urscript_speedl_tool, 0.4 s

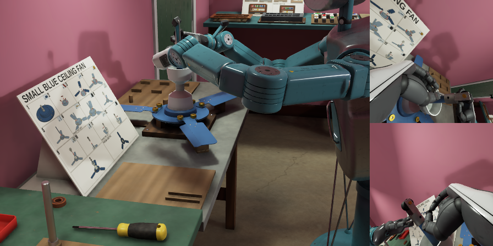R -16 340 1611, -26 5 -97, -95 -21 24, 2, tips 18 33 107, 18 57 108, 7 44 63. L -46 339 1489, 26 5 96, 84 -50 -20, 5, tips 15 -35 124, 24 -55 125, 6 -55 126. Base. Camera 616, -1 36 93, 100 2 0

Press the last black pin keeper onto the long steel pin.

speedl(in_tool([0.001, 0.000, 0.014, -0.01, 0.01, 0.00]), a=5) # right
rq_move(255) # right
set_thumb([0.000, 0.000, 0.000]) # right
set_index([0.000, 0.000, 0.000]) # right
set_middle([0.000, 0.000, 0.000]) # right
speedl(in_tool([0.000, 0.000, 0.006, 0.00, 0.00, 0.00]), a=5) # left
rq_move(255) # left
set_thumb([0.000, 0.000, 0.000]) # left
set_index([0.000, 0.000, 0.000]) # left
set_middle([0.000, 0.000, 0.000]) # left
set_base([0.000, 0.000, 0.000])
